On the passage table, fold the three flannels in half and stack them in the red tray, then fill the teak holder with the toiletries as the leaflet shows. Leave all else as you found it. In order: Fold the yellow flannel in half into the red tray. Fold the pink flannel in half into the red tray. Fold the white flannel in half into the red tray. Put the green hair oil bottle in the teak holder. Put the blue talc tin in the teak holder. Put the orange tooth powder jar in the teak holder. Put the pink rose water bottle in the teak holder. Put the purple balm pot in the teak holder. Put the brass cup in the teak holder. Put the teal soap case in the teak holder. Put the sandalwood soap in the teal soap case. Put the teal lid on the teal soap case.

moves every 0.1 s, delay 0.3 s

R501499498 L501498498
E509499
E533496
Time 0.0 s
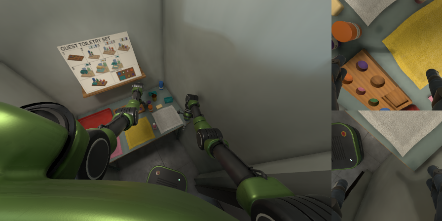C558 R542715356500600500528500596126t500425646i512574647m488574647e552632291 L441715388500600500472500404126t500575645i512426647m488426647e448632322 E516557

E567492
E601488
L500499498 E625485
E635484
E627485
E604488
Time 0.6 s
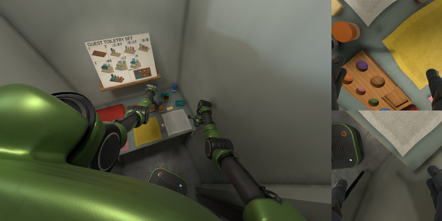C556 R567715344500600500548500588126t500425646i512574647m488574647e563632278 L475716396500600500452500412126t500575645i512426647m488426647e468632330 E528556

E568492
hold
hold
hold
hold
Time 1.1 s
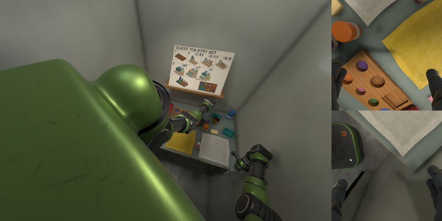C552 R619717284500600500589500545126t500425646i512574647m488574647e578634232 L573717380500600500411500455126t500575645i512426647m488426647e530633329 E563552

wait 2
R499498500501500499500t500502500i500498500m500498500 L501498499501500499500t500497500i500503500m500503500
R500498501502500497500t500504501i500497501m500497501 L503497499502500497500t500496501i500504501m500504501
R500497502503500494500t500515504i500489503m500489503 L506497500503500494500t500485505i500511504m500511504
R500496503504500492500t500504500i500496500m500496500 L509496500504500492500t500496500i500504500m500504500
R500494504505500490500i500498499m500498499 L511495500504500490500
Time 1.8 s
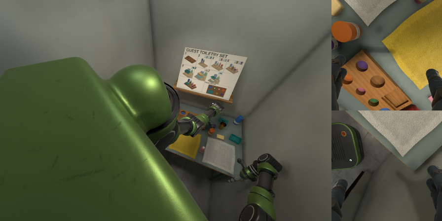C552 R622717278500600500591500541126t500426646i512573647m488573647e578634228 L580717376500600500409500460126t500574646i512427647m488427647e535634328 E566552

R501493505505500488500t500502497i500497498m500497498 L513493500505500488500t500499497i500503498m500503498
R501492506506500487500t500501500i500500499m500500499 L514493500506500487500t500498499i500499499m500499499
R501492506506500486500t500511502i500492502m500492502 L515493499506500486500t500490502i500507501m500507501
R501492504506500486500t500504500i500496500m500496500 L514493498506500486500t500496499i500505499m500505499
R500492503506500487500t500507498i500493499m500493499 L512492496506500487500t500494499i500510499m500510499
